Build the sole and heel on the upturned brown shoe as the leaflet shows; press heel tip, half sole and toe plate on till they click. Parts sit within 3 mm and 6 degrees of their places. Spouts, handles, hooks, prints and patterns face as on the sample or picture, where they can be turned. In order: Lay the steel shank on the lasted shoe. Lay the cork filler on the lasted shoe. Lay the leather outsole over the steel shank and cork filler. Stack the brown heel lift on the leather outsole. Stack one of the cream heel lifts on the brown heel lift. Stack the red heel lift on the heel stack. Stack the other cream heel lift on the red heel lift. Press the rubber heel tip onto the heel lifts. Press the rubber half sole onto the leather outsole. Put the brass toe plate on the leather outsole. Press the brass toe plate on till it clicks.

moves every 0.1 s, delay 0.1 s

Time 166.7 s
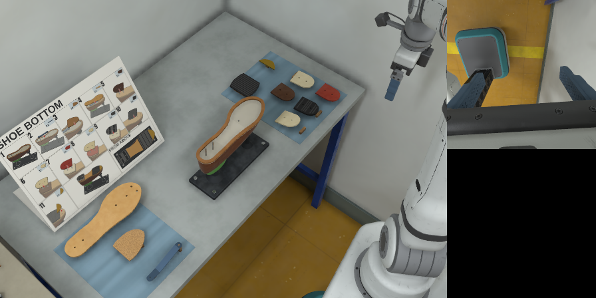C554 R607732472500600500553500585110e597636388

hold
B503500497
B512500488
B523499474
B534499458
R500501501 B542499446
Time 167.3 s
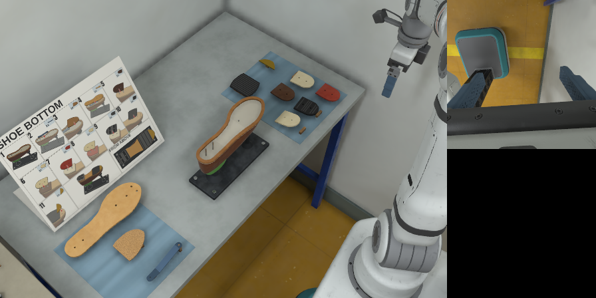C554 R605732476500600500555500583110e594636391

B548498435
B550497429
R500500501 B548497427
B543497431
B535496441
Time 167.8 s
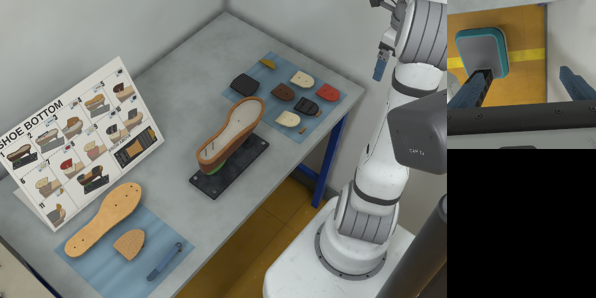C554 R605732488500600500567500574110e581636405

B523496456
B510495475
R500499498
R500500500
R499500501
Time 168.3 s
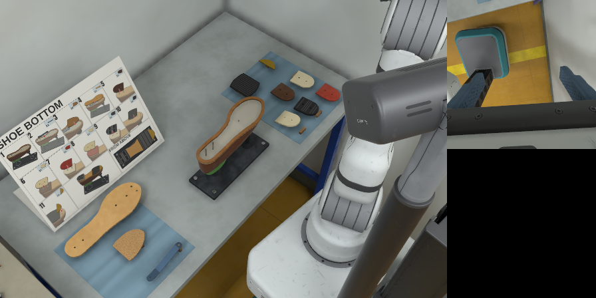C554 R609732490500600500574500567110e576636412

hold
hold
hold
hold
R493502496500500500460 B500500500
R486505490500500500460
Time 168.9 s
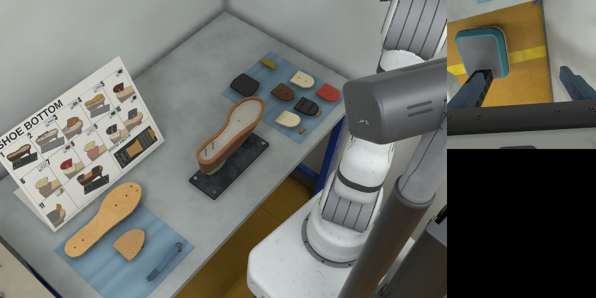C554 R609732490500600500574500567110e576636412

R477509483500502500460
R470512479500505500460
R462515475500508500460
R457516470500510500460
R455517468500511500460
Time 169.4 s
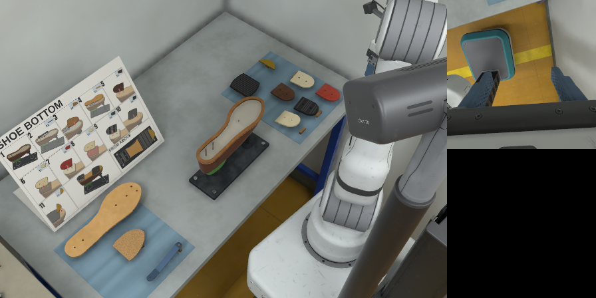C554 R597737482500600501578499563080e572634404

R454517468500512500465
R454518468500513501500
R454518468500513501500
R455518468499513501500
R455518469499514501500
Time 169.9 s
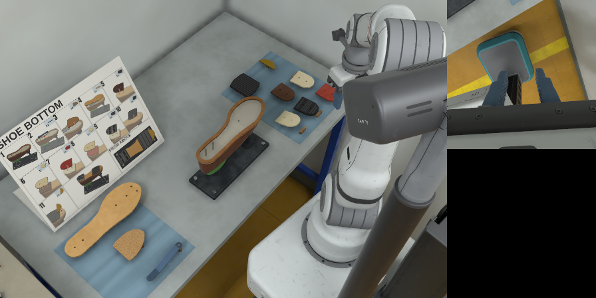C554 R574746465501600501589499545036e567633390

R454518469500514501500
R456517471500514500500
R471511481499509500500
R488504493499504501500
hold
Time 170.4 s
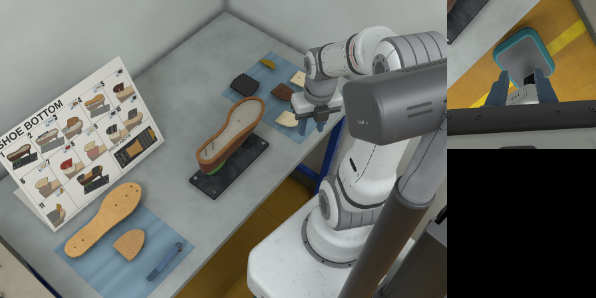C554 R554754451501600500597499524036e568633384

hold
R499500501
hold
hold
hold
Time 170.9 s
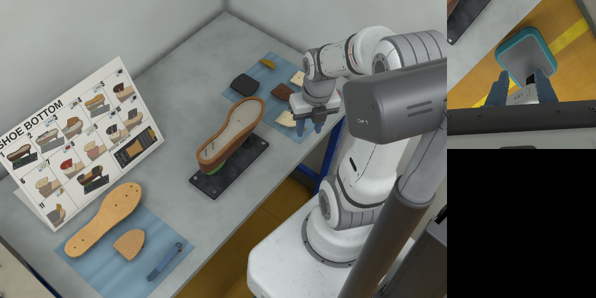C554 R553754451500600500597500523036e568633384

R494502499
R485504500
R473507499500503500500
R464509499500506500500
R455513497500508500500
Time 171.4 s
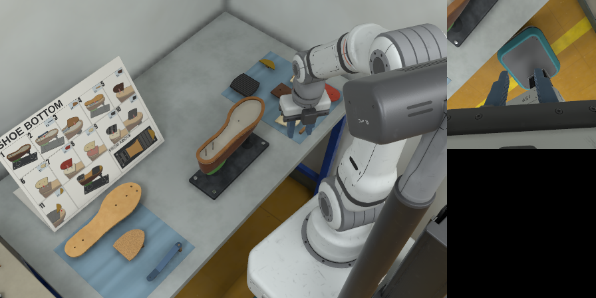C554 R546756450500600500598500521036e567633387

R448515495500510500500
R445516492500511500500
R446516489500512501500
R447517486500512501500
R448517484500513501500
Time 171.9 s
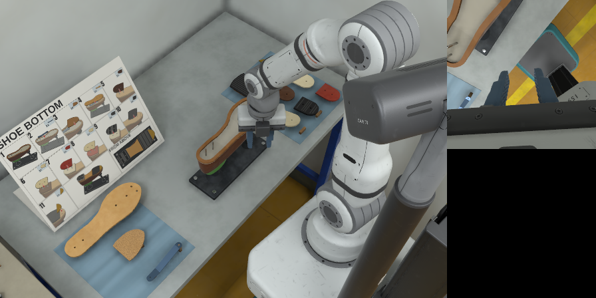C554 R520764446501600500600499503036e558633400

R449518480500513501500
R450519478500514501500
R452519474500514501500
R453519472500514501500
R456519468500514501500
